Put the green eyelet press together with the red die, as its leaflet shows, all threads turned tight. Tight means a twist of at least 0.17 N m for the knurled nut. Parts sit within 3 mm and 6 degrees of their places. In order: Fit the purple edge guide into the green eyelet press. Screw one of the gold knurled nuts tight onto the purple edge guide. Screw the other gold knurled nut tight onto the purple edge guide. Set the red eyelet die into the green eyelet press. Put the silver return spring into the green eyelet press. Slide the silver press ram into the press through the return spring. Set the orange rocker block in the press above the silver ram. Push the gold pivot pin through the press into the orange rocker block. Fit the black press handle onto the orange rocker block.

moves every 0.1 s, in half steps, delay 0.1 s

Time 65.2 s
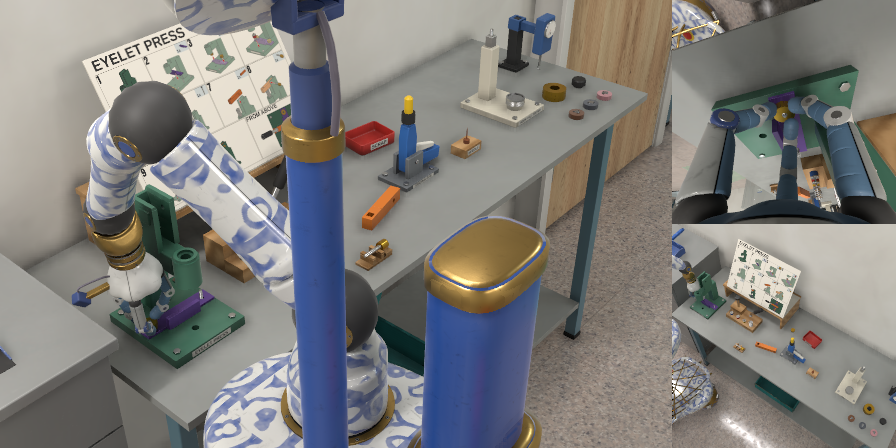C534 R418748545509598517495484599017t500482646i518503646m496513643e444626490

R496500499501512502500t501524486i462494476m514470482
R500500500500500500500t501524486i462495476m514469481
Rt501525485i465495477m516467479
Rt501524486i468495479m517467478
Rt501525485i472494482m518467476
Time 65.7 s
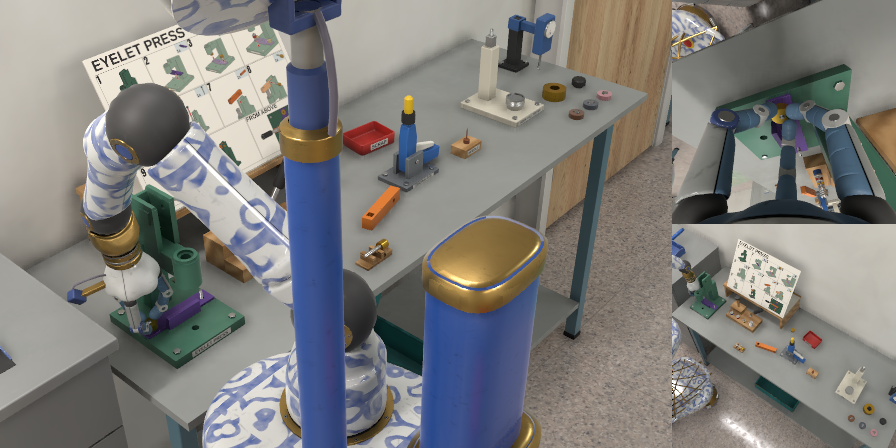C534 R417748545508598518500482598014t500483645i512504644m492512645e444626489

hold
Rt501524486i474494484
R508504499497496497500t500512494i488496494m513485490
R508504499497490497500t500499500i499500500m500500501
R508504499496482495500i501500500m499501500
R508504499495476493500t500499500i501501500m498501500
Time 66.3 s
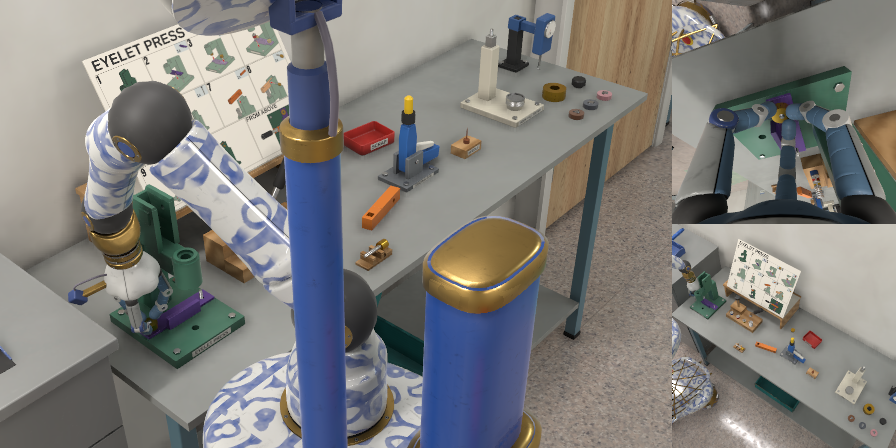C534 R417747545508598518495483598015t500481646i512505644m492512646e444626489

R508506499495464491500t500499500i501501500m497501500
R509506501494448489500t500497500i501501500m495501501
R506506500493432487500t500497500i502501500m494502501
R506508500493424486500t500498499m496502500
R506508500493432486500t500501500i501498500m497502500
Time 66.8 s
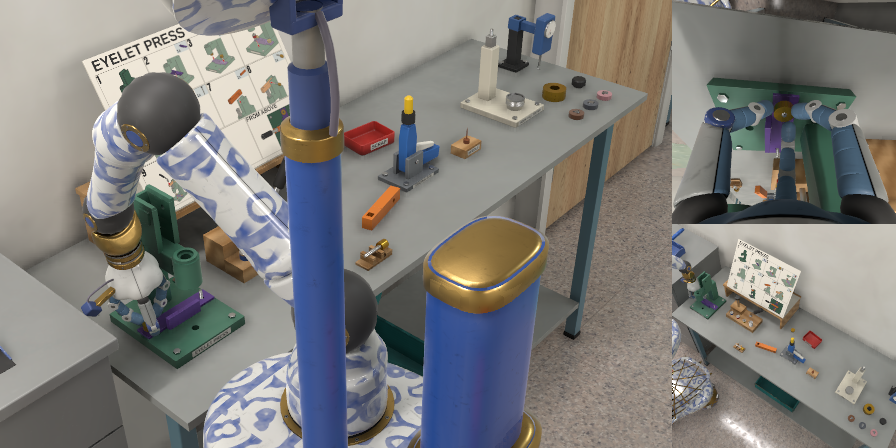C534 R418748545509598517453489588025t500477646i516511644m487514646e446625493

R506504498494450489500t500502500i499496499m499500500
R504502499496470495500i498494499m501500500
R504500499497486497500
R504500499499494498500i498492498
Ri497491498
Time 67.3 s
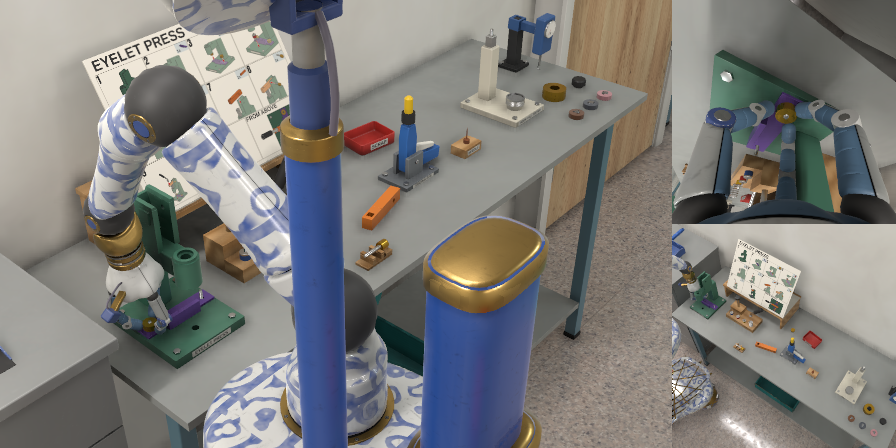C534 R418749545509598516428495569026t500479646i518513645m486515646e448624496

Rt500499501i501494500m498498500
Rt500503501i502501501m500492501
R502502499i502503501
Rt500505500m502495500
Rt500505500m500499500
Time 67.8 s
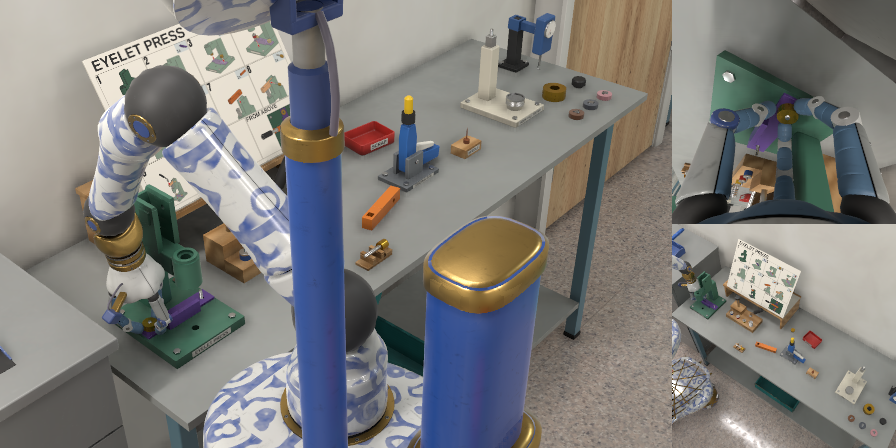C534 R419749545509598516427495569023t500481647i521510646m485509647e448624496

Rt500505500
Rt500505500
R500502500501514504500t500506497i492497498m510493495
R498502501505538507500t500515491i480490490m523486486
R499500503505552509500t500523484i470484480m532481475
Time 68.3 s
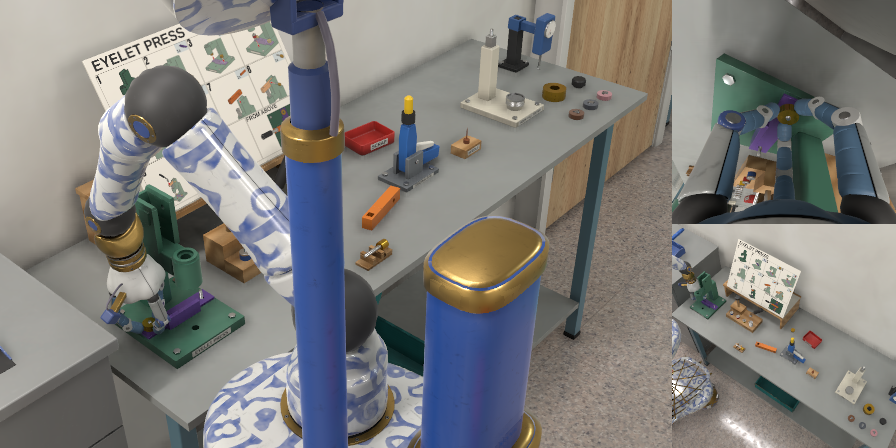C534 R419749545509598516432494573019t500486647i520510646m486509647e448624496

R498500501505556509500t500524484i469485479m531481474
R498500501505552509500i468489480m530481475
R496498501505550509500t500522486i466491480m529485477
R496498501505548509500i465493480m528486478
R495498504505544507500t500521487i464495480m528484478
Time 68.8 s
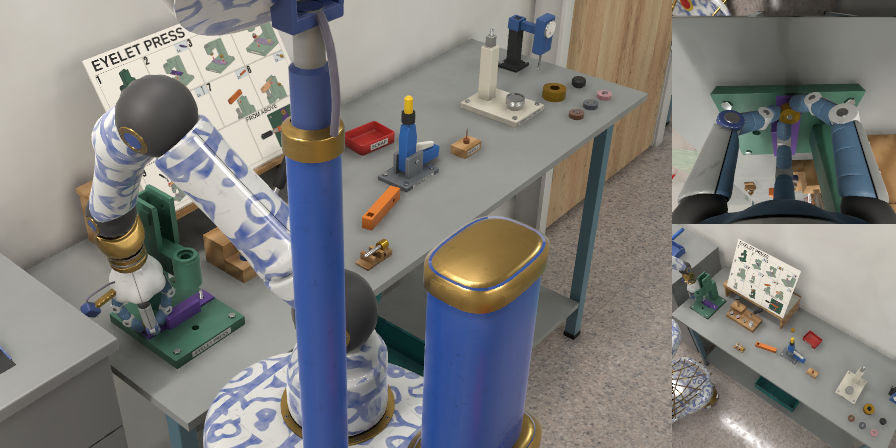C534 R419749545509598516474487596015t500489644i522502644m490507645e445625492

R495498504505540507500
R493498505505538507500i463499481m526480478
R493498505505536507500t501520488i462502481m525478477
R494498506505534507500t501519488i461504481m523476478
R494498506504526505500t501519488i461506481m522473477
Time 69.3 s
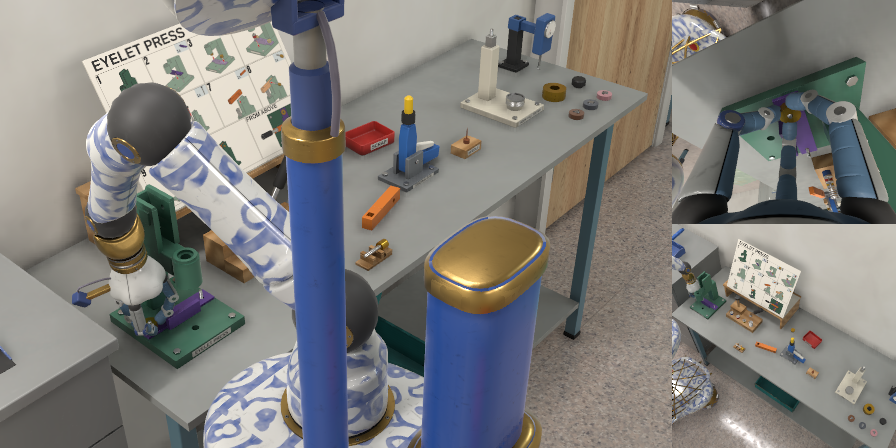C534 R420749544510598516505483599016t500489644i523498643m493512645e444626489

Rt501519488i460508481m520471477
Rt501519488i460510481m518469477
Rt502519488i459512481m517467477
Rt502518488i460511481m518468477
R494498506501500502500t501509495i478501491m512486490
R494496506501492502500t500501500i500500501m500501500
R494496508500482500500t500499500i501501500m499501500
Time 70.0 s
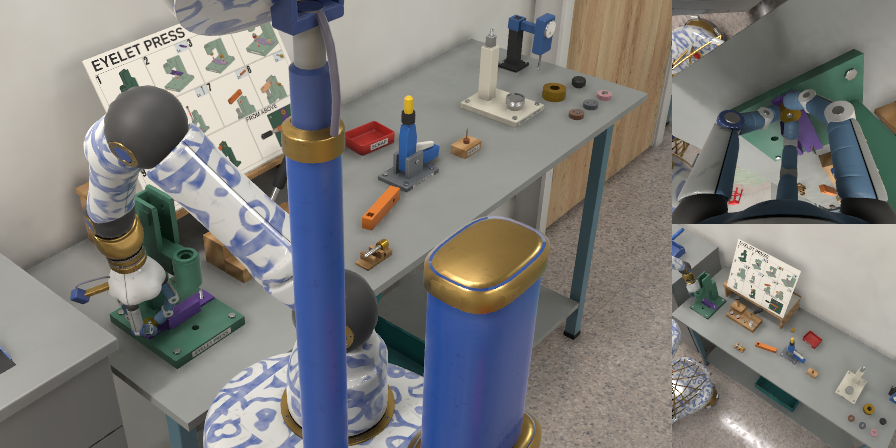C534 R420749544510598516514483598016t500489644i522496643m495514645e443627489

R494496506499474498500t500499500i501502500
R493498505498458494500t500499499i501502500m499502500
R495498504495436491500t500499499i502503500m498502500
R497500503493420487500t500494500i503510502m491501500
R499500503493410486500t500492500i501511502m489501500
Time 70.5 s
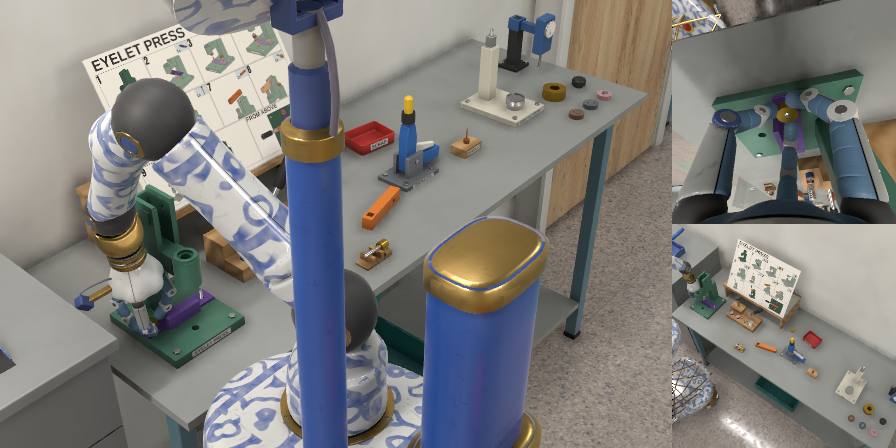C534 R419749545509598517488485598023t500484646i525496643m491516646e445625492

R500500500493420487500t500492501i499510503m489500501
R500500500494440489500t500497501i496507502m494497501
R500500500496464495500i495504501
Rm499497501
Ri497503501
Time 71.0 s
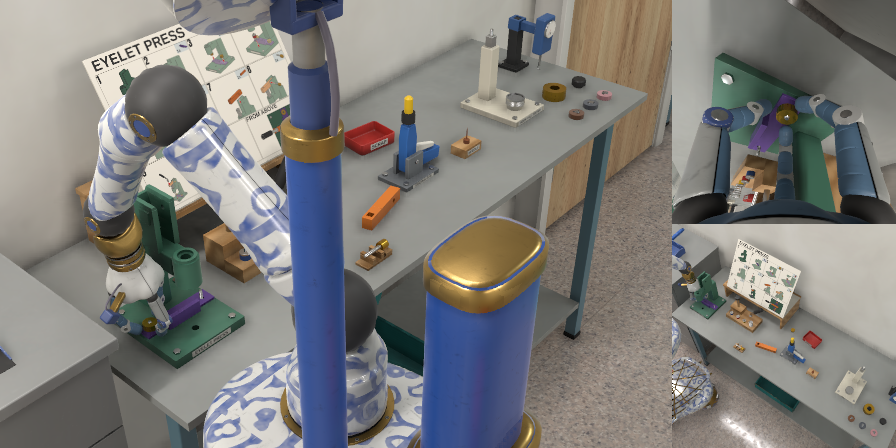C534 R419749545509598517428495569033t500476646i523510646m479514646e448624496

R500500500m500499500
Ri498503501m501499500
Rt500505500i495499500m505497500
R496500501501500497500i495498500
Rt500505500i495497500m505497500
Rt500505500i500500499m505497500
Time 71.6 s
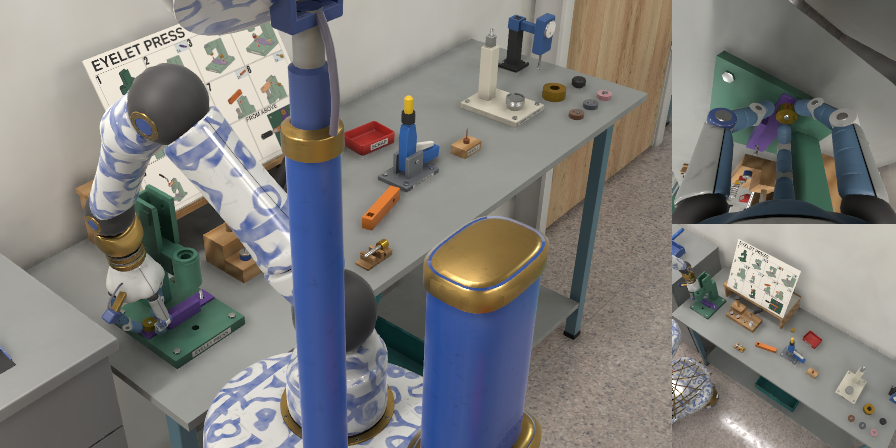C534 R418749545509598517427495568026t500480647i519511647m482511647e448624496

Rt500505500i501501500m505497500
Rt500505497i491496496m507496496
R501500502501516504500t500513493i479488489m518489489
R501500502505538507500t500521487i469483480m527484479e490504484
R500500500505552509500t500518491i475487485m522487485
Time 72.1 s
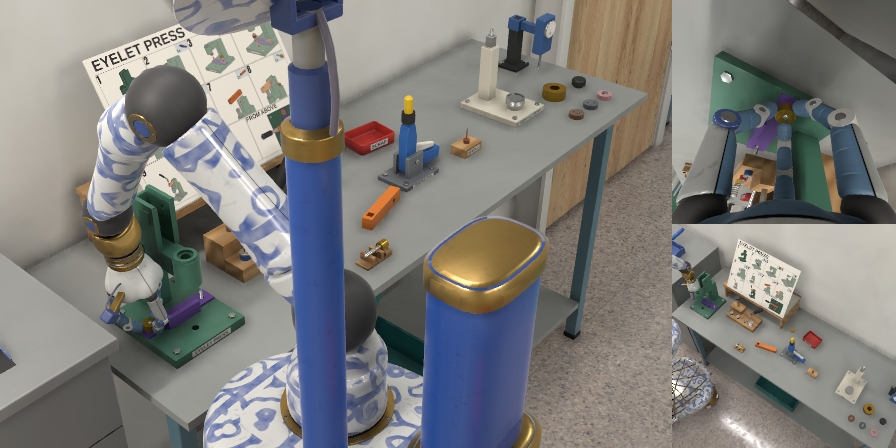C534 R418749545509598517428495569020t500483647i518509646m486509647e448624496

R500500500505556509500t500519489i471488482m523485482
R500498500505554509500t500520489i469490481m524482481
R500498500505550509500t500522487i465491478m525478478
R500498500505548509500t500523486i463492477m524476477
R499498503505544507500i463495477m523474477
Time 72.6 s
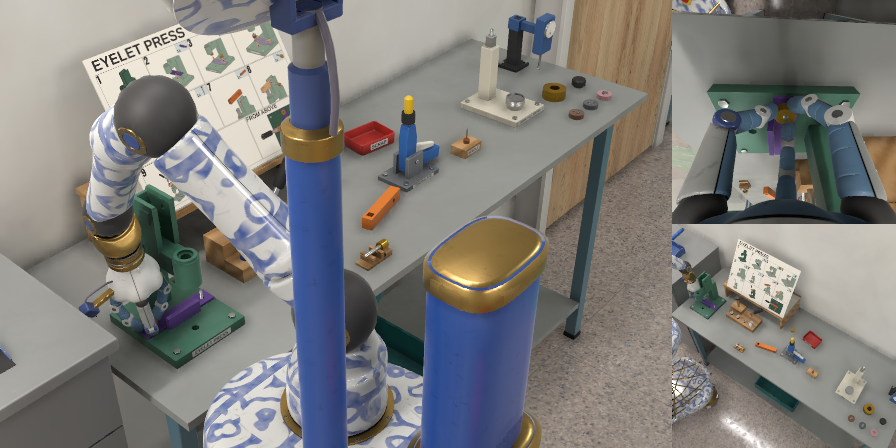C534 R418749545509598517470487594018t500485645i519501645m490513645e445626492

R498498501505540507500i461498477m521472477
R498498501505538507500i461500478m520470478
R497498503505536507500t501523487i460501478m518468478
R497498503504534505500t501523486i459502477m517466477
R499500503504526505500
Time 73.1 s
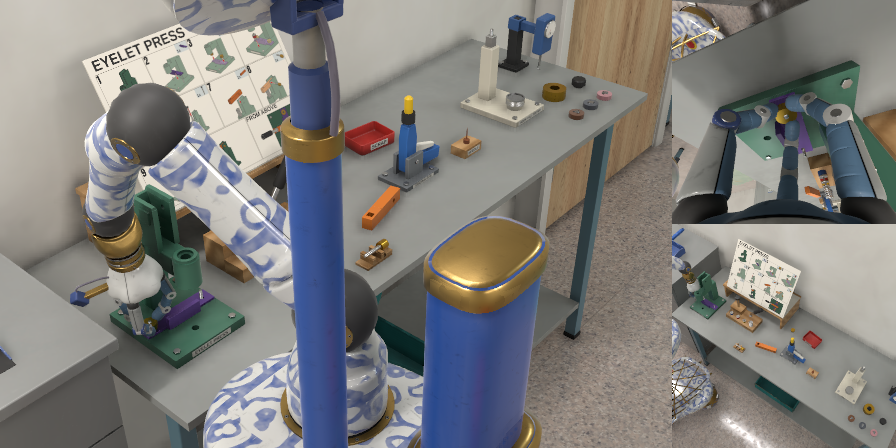C534 R419749545509598517502483599019t500485645i520499645m494516644e443627489

R506504500501514502500t501524485i466500479m514465479
Rt501524485i466500480m514464478
Rt502524485i466501480m513463478
Rt502523486i467500480m514464478
R507502502499494498500t501512494i483500492m508480491
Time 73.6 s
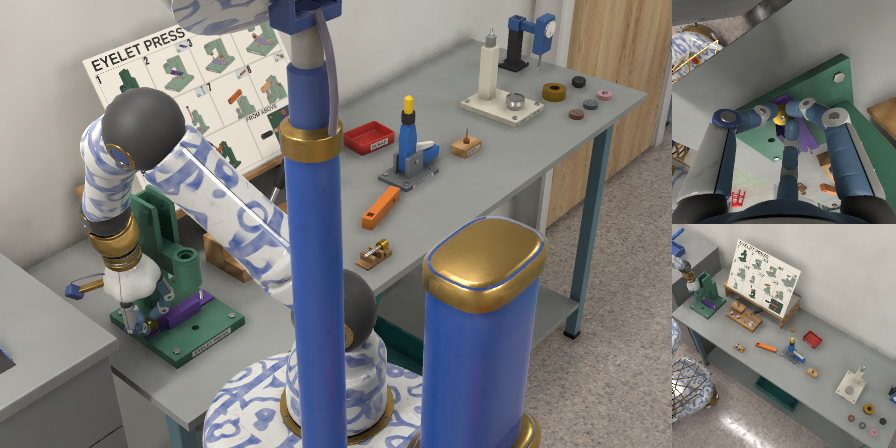C534 R417748545509598517517481597015t500484645i514503645m495515644e442627488

R507502502497486497500t500499500i500499500m500500501
R506502500497478497500i501501500m499501500
R506502500496472495500t500499500i500501500m498501500
R504502501495456493500t500499499i500502499m497501500
R504502501494436489500t500498499i500502499m496502500
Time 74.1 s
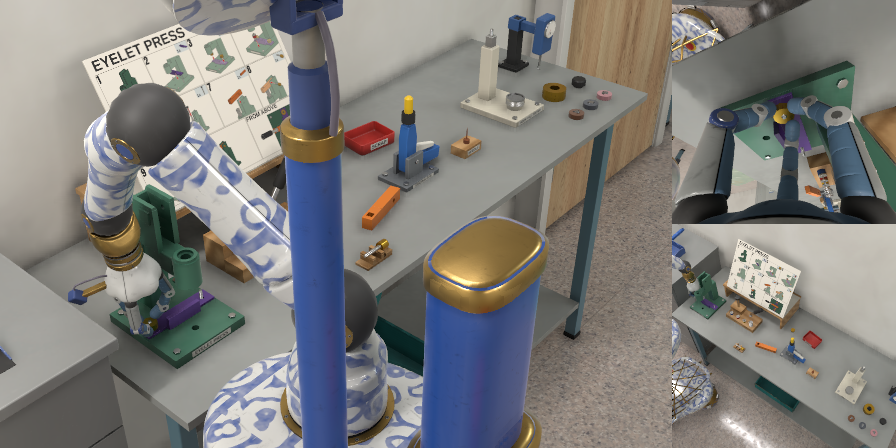C534 R418748545509598517500483598020t500481646i518503646m494516643e444626489

R504502501493418486500t500496500i503506500m490501502
R503502501492410484500t500495501i503507501m489498503
R501500502493420486500t500497501i502507501m490496502
R500500500494440489500
R500498500495464493500i500501500
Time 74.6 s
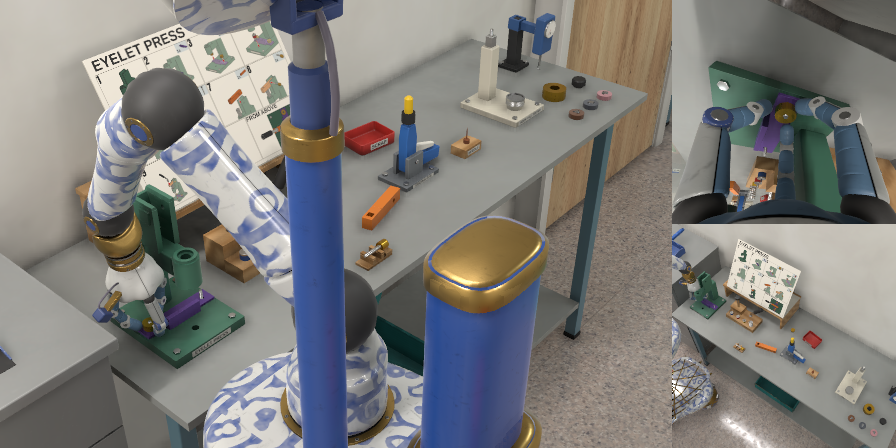C534 R418749545509598517435493576031t500476646i521512646m482514646e447625495

Ri500499500
R500500500500498500500m499499500
hold
R500500500
Rt500504500i496498500m503498500
R498498501
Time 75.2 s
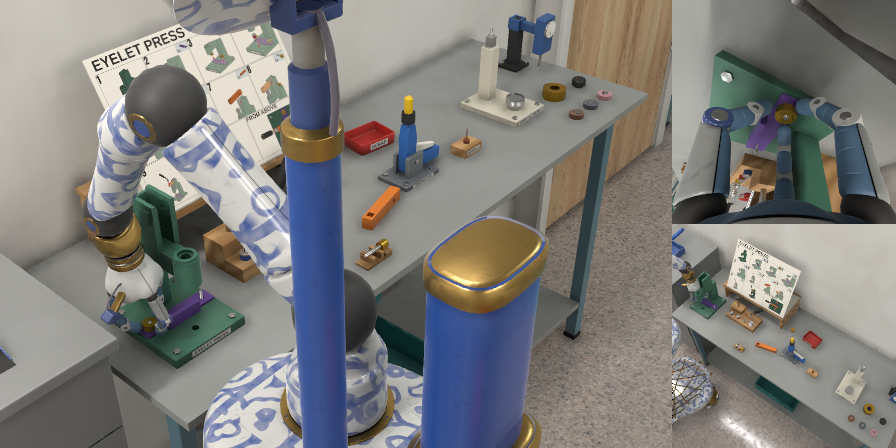C534 R418749545509598517427495568032t500476646i521512646m480512646e448624496

Rt500504500
Rt500504500i496498500m503498500
Rt500504500i496498500m503498500
Rt500499500i500501500
R500500500501514504500t500499500i501500500m503498501
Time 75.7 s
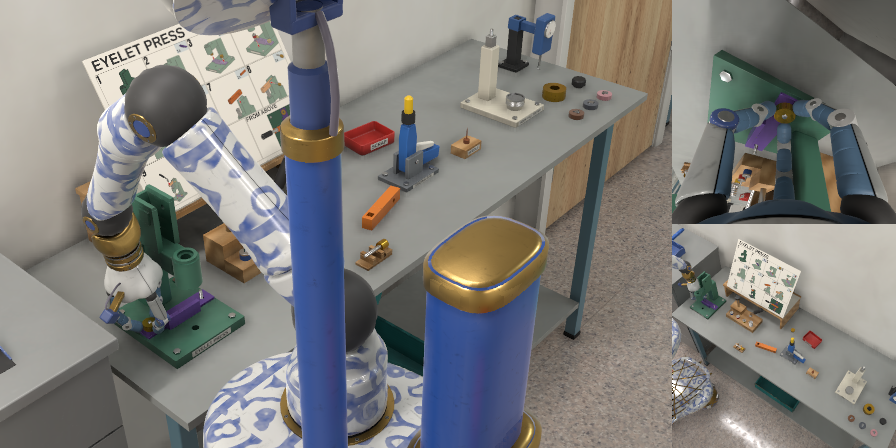C534 R418748545509598517427495569023t500481647i518510647m484510646e448624496

R501500502503538508500m503498501
R500500500505552509500t500502500i497498499m501499500
R498500501505554509500t500511496i485492493m512493493e486508477
R500500500505552509500t500520489i474486484m522487483
R499500498505550509500t500522487i473485481m526484480
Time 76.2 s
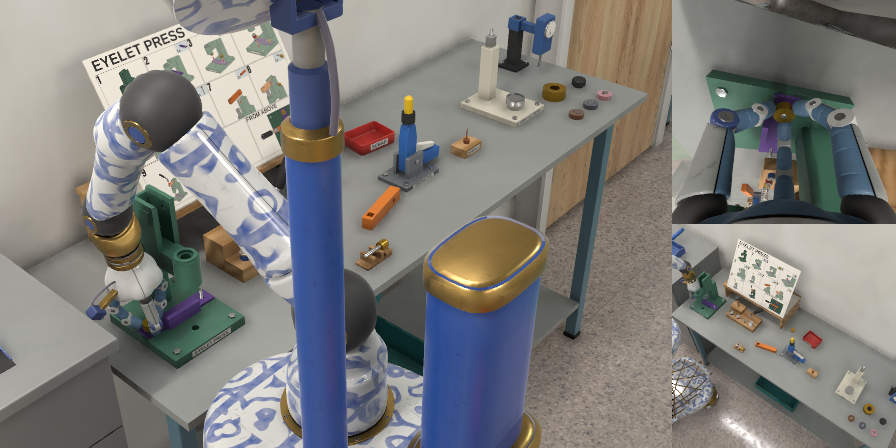C534 R418748546509598517453489588020t500481647i517509646m486509647e446625493

R499500498503548509500t500518491i478489487m519485486
R497498499503544508500t500519490i474489484m519482485
R497498499505540507500t500522488i470488481m520478482
R496500499505536507500t500524486i466489477m521476480
R496500499503534508500m520475480
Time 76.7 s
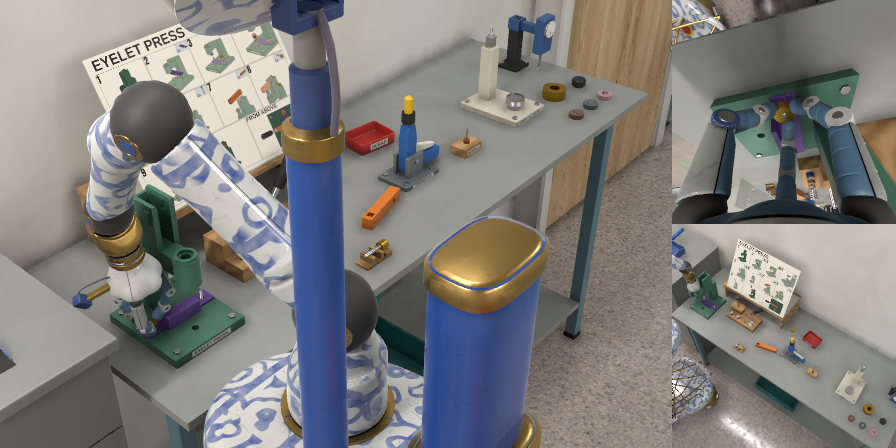C534 R418748545509598517493484598018t500483646i518505646m492512645e444626490

R494500500502534506500i464491477
R494500502504526505500i463493477m518476482
R494502502501512504500i462494476m516477485
Rt500524486i464495477m517476483
Ri466495478m519475481
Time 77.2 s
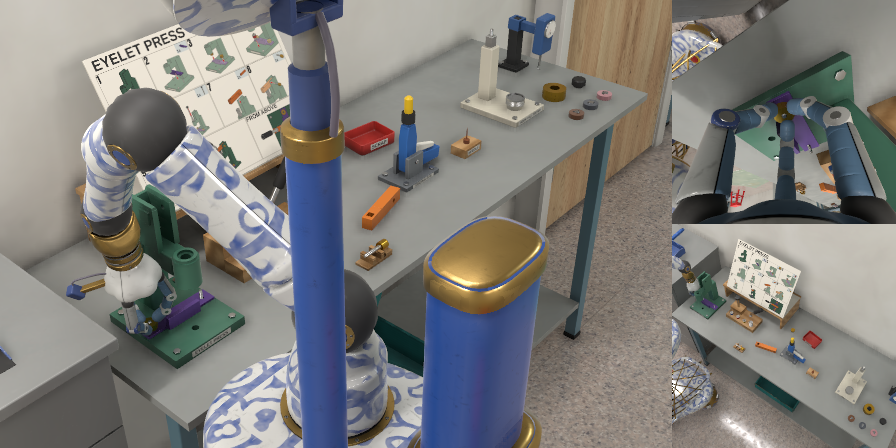C534 R418748545509598518517481597015t500484645i516503645m491510644e443627487

Rt501522487i471493482m522478481
R503508501497496499500t500511495i486496493m512490493
R503506501497488497500t500499500i500499500m501501500
R503506501497478497500t500499500i501500500m500501500
R503506501496470495500t500499500i502501500m499502500
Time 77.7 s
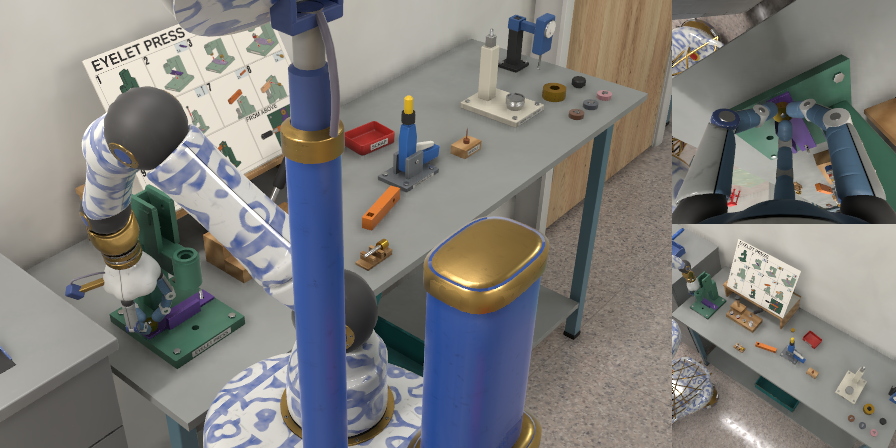C534 R417747545509598517513481597014t500483646i514504644m489508645e443627487

R503506501495454493500t500499500i502501500m498503501
R503506501494434489500t500497500i503501500m497504501
R503506501493420486500t500497499i503501500m496505501
R501506502492410484500m496506502
R501502502493418486500t500500499m497504501
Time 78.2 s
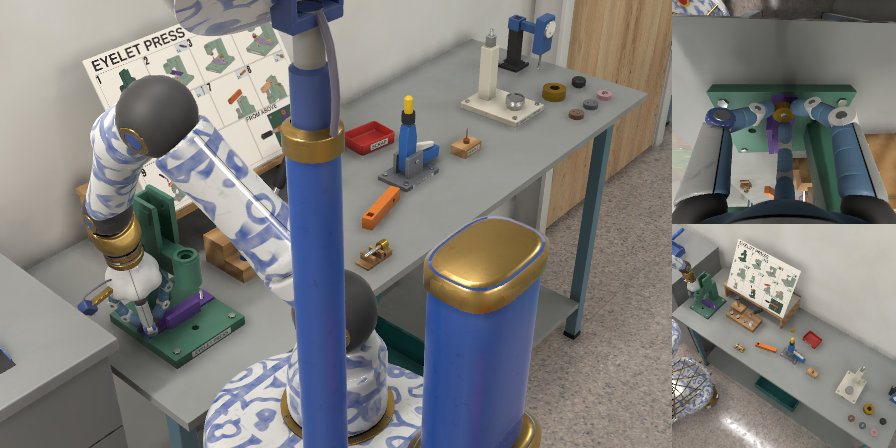C534 R418748545509598517459488590024t500478645i518507645m485511645e446625492

R503498501494438489500t500501500m499501500
R500498500495462493500m501499499
R500500500i499499499
R500500500500498500500m501499500
Ri499499500
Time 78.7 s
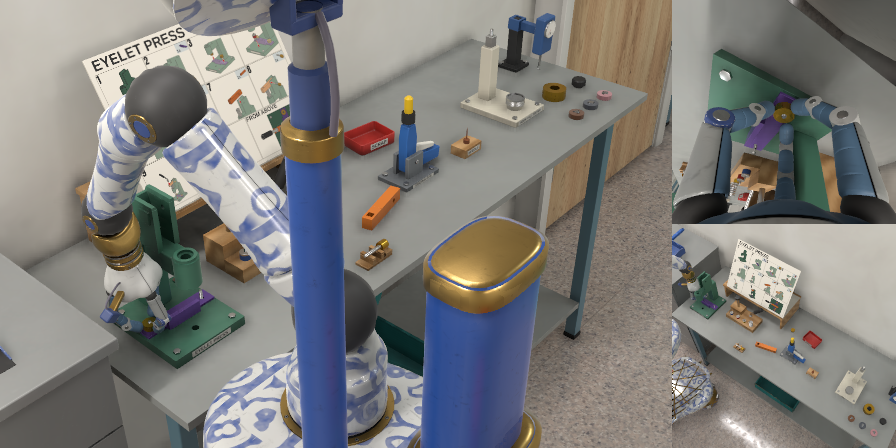C534 R418748545509598517427495568025t500479645i519507644m485513645e448624496

Rt500497502i501504502m496499502
R500500500t500502501i502506502m500496501
Rt500503501i502505502m501497501
R499502498t500505500m503497500
Rt500502500m504498500
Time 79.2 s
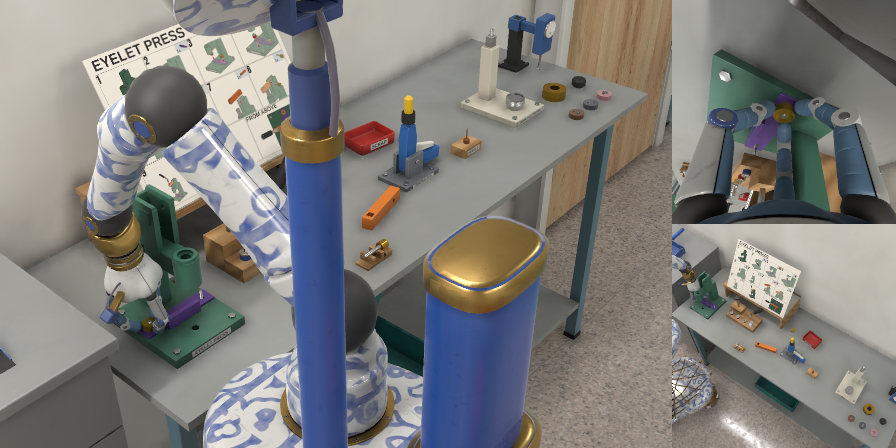C534 R418748545509598517427495568025t500480647i520512646m484510646e448624496

Rt500499500m501499500
Rt500509496i489493495m511494494
R500500500501514504500t500518491i478488488m520488487
R500500500503538508500t500516492i481489490m519489488
R498500501505552509500t500516492i482491490m520487487
R498500501505556509500t500517491i480492489m520485486
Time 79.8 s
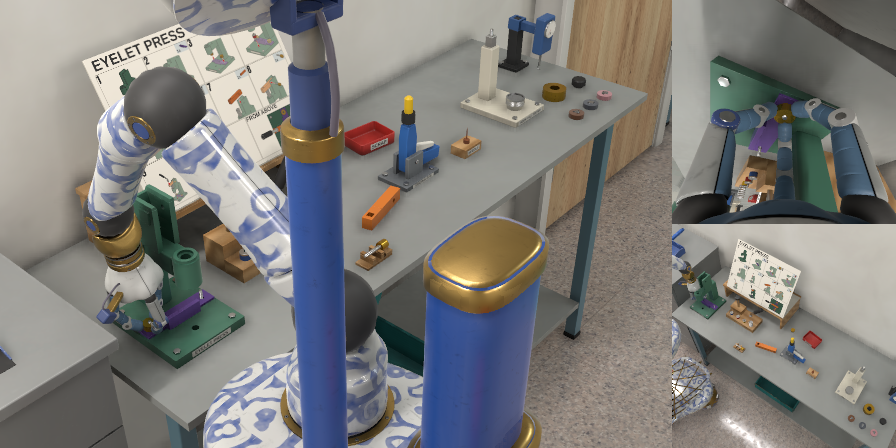C534 R418749545509598517436492576018t500483646i517508645m487510646e447624495

R497500499505554509500t500518491i478493488m520483485
R497500499503552509500t500520489i474492485m522480482
R497500499503548509500t500523487i471492483m523477480
R497500499505544507500t500524486i469492481m523475478
R497500499505540507500i469493481m520473479
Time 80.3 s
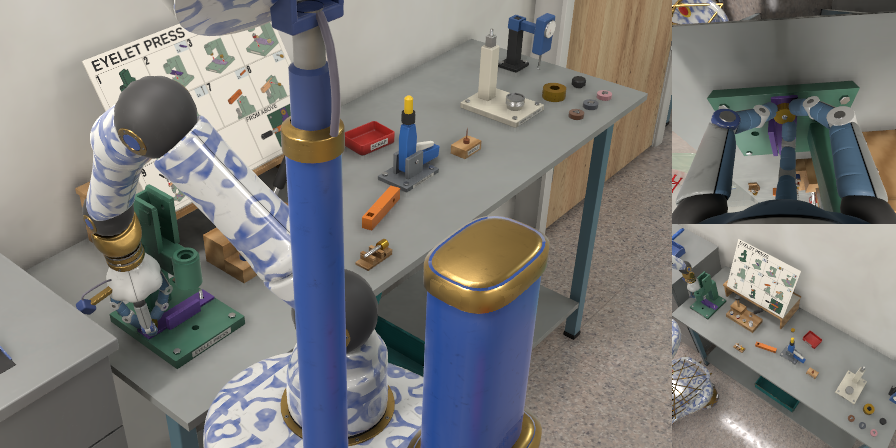C534 R418749545509598517478486597018t500483646i518505644m492513645e445626492

R496500499505538507500i468494481m518471479e488506483
R496500499503532508500
R498502501499492498500t501524486i467497481m513470482
Rt501524486i467498481m513468481
Rt501524486m513467481
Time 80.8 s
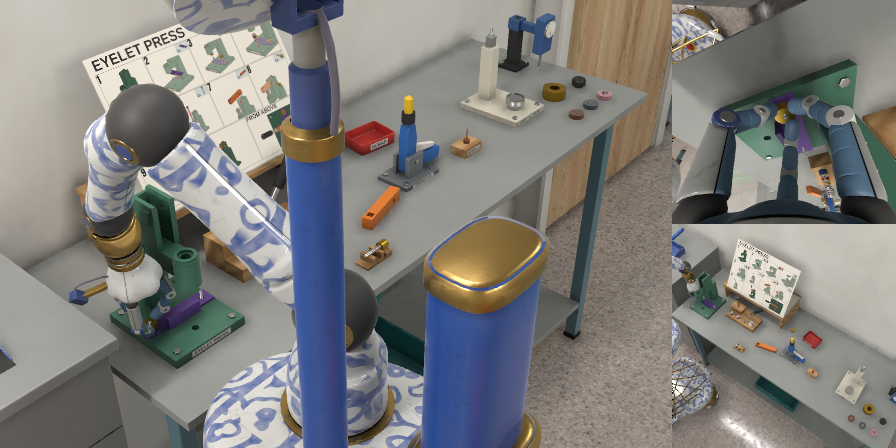C534 R418748545509598517500483598017t500483646i518503644m495514643e443626489

R500502500t501524485i467498481m513467480
hold
R500500500500500500500t501524486i467499482m512465480
Rt501525486i468499482m512465480
Rt501525485m512464479
Rt502525485
R500500500500500500500t502525485i469497482
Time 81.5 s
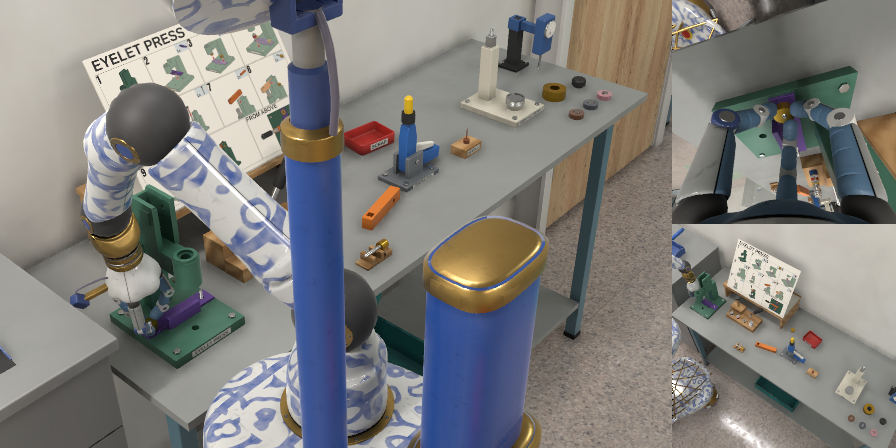C534 R418748545510598518494483598017t500483646i516507644m494513644e443626489

Rt502525485
Rt502525485
Rt502526485i473494485
Rt502526484i477492486m513466479
Rt502525485i479490487m514468480
R502504499498498501500t501513494i489496495m510485492
R504504499496492499500t500501500i500501500m500501500
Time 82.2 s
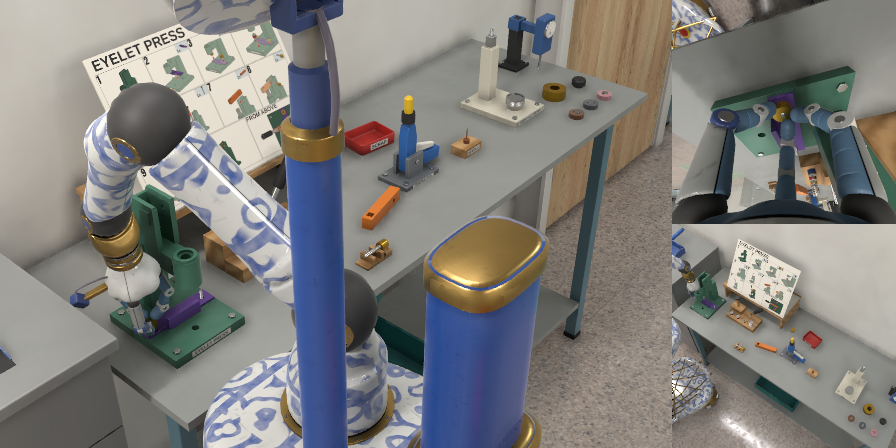C534 R418748545509598519493482598015t500482646i511511643m492510644e444626489

R501504497496486499500t500499500i501501500m499501500
R501504497497480499500t500498500i501501500m498501500
R500504500497462497500t500498499i502500500m497501500
R499504498498440494500t500498500i503500501
R499504498498424494500i504500501m497502501
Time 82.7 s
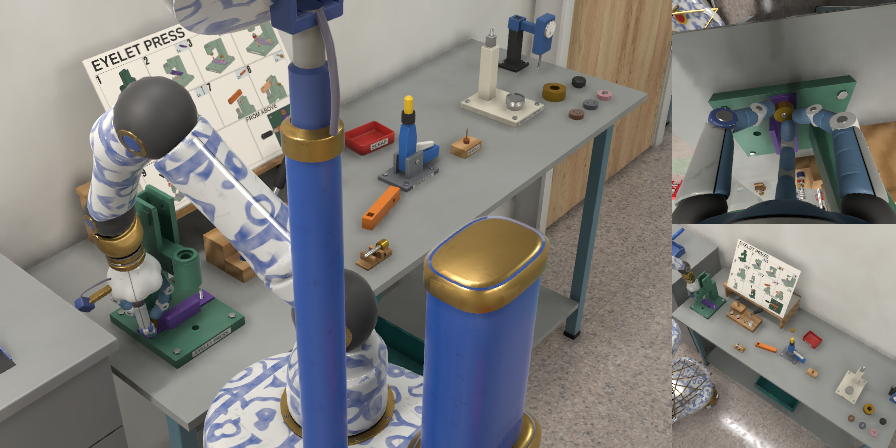C534 R418748545507598519475484595019t500479646i511514642m491511644e446625491

R497502497498414494500t500499500
R497500499498430494500i502499500m499502501
R499496496501460496500i500499500m501501500
R504488492504476492500i498499500
R506480487509474488500i497499499m503500499
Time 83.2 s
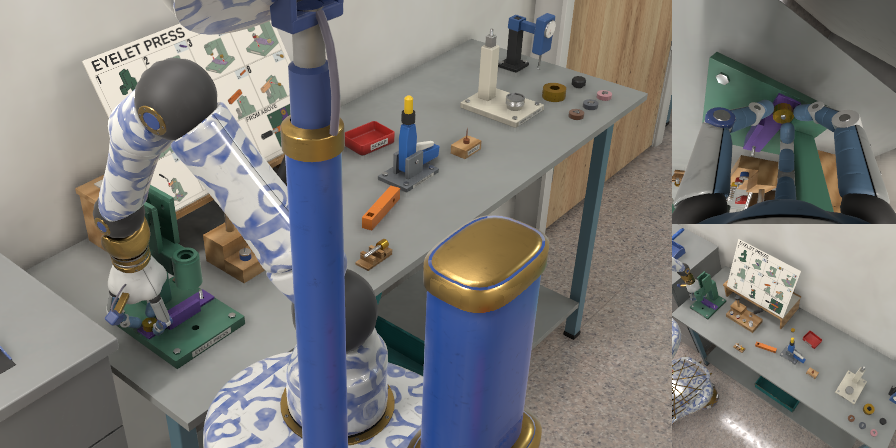C534 R418748545501598520427487567025t500478646i515513643m486513645e451622496

R510470480505466485500i498499500m500499500
R515460469499460485500t500499500i503499502m495499501
R523448464493458486500i505500503m493499502
R532436457486460486500i506500502
R535420462486468490500i504500502m496499501
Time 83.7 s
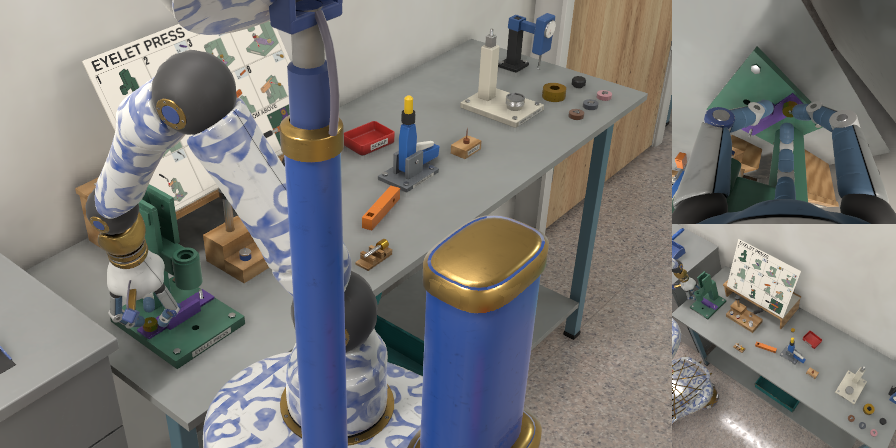C534 R421739538505597522408496539025t500477646i515512645m484512645e460616490

R534402471487478494500i503500501
R533388484492488494500m498500500
R528376495
R533380510m499500500
R543392525
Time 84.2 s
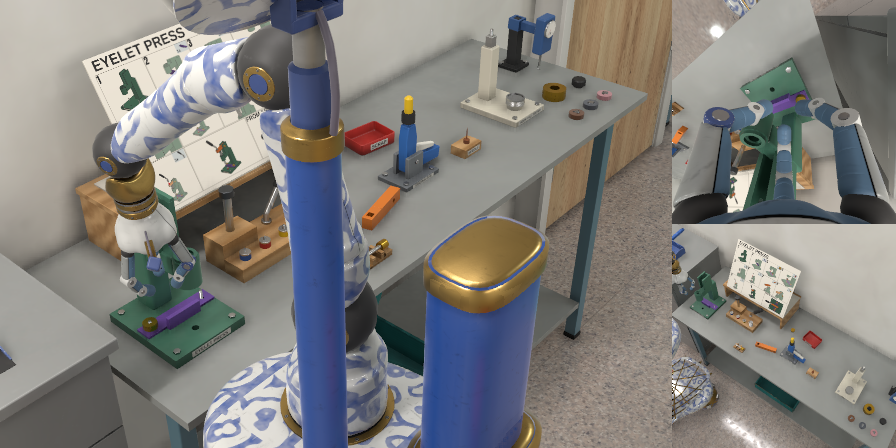C534 R429713532507599515402504521030t500477646i520512646m480512646e486609488

R551416550496496501500
R556440576493488505500
R554466600491478510500
R549488616488470513500
R537504616488466515500
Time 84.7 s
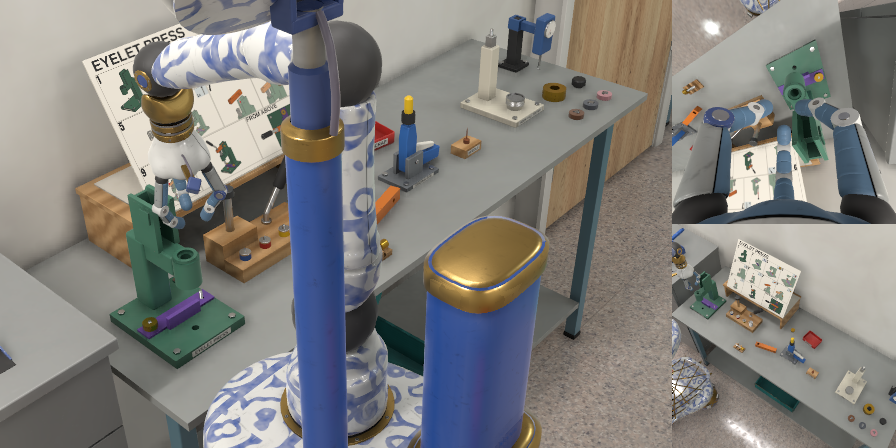C534 R442693547502599511401500512030t500477646i520512646m480512646e499608487

R526514612490468514500
R518516587494474513500
R510512560497482510500
R504506530498490505500
hold
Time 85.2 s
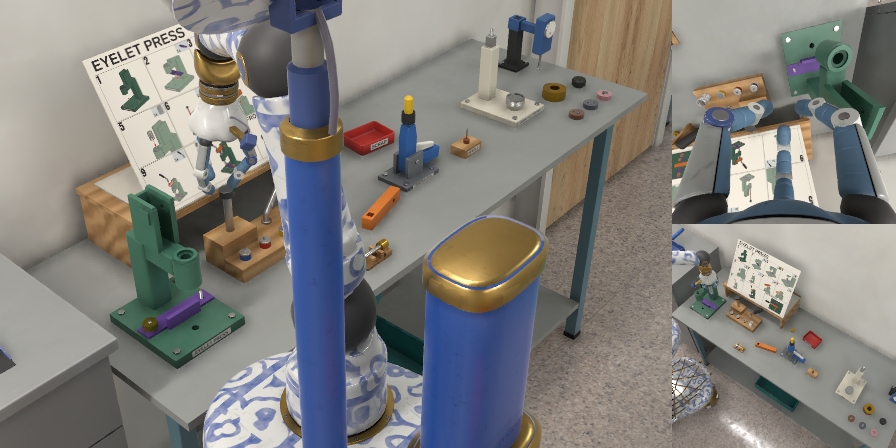C534 R448696570490599501401490489030t500477646i520512646m480512646e481610497

R499502503
hold
hold
B500498500
B499493500
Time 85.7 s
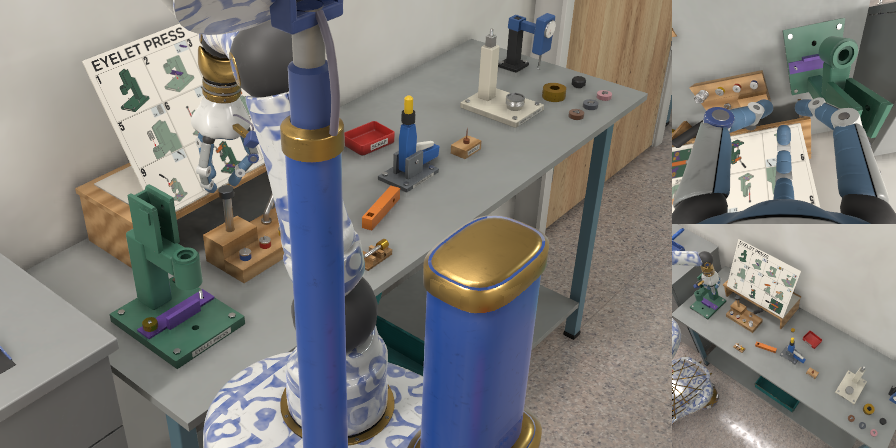C534 R448696573488599500402488486030t500477646i520512646m480512646e480611498

B498487500
B498480500
B497473499
B496466499
B495461499
